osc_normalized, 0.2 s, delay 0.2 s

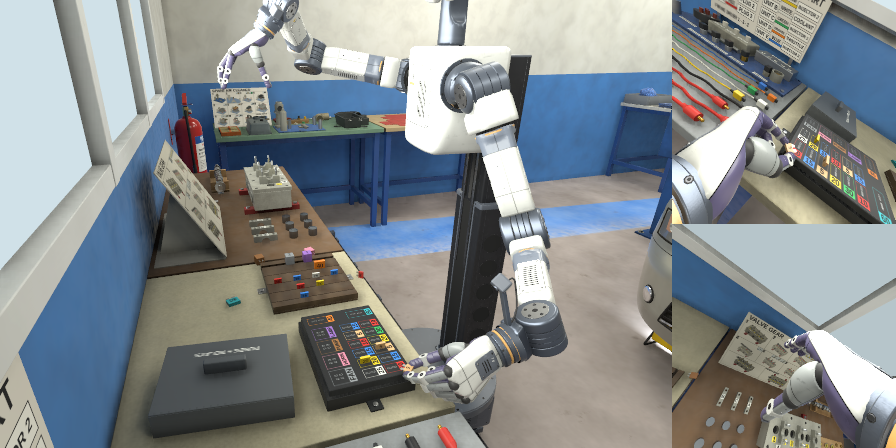R 595 -63 1261, 0 0 -100, 100 0 0, 96, tips 15 -12 123, 21 106 124, 4 106 125, -13 107 122, -28 104 102. L 346 611 845, 69 -55 -47, -62 -79 0, 4, tips 16 -34 124, 15 -62 125, 7 -44 69, -9 -40 62, -20 -39 55. Base. Camera 579 1133 1352, -17 -90 -39, -98 19 0

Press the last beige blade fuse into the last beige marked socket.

[0.000, 0.000, 0.000, 0.000, 0.000, 0.000, -1.00, 0.000, 0.000, 0.000, 0.000, 0.000, 0.000, 0.000, 0.000, 0.000, 0.000, 0.000, 0.000, 0.000, 0.000, 0.000, -0.001, 0.000, 0.044, 0.005, 0.022, -0.014, 1.00, 0.000, 0.000, 0.000, 0.000, 0.000, 0.000, 0.000, -0.001, -0.015, -0.003, 0.001, -0.010, -0.002, -0.007, -0.008, 0.000, 0.000, 0.000]
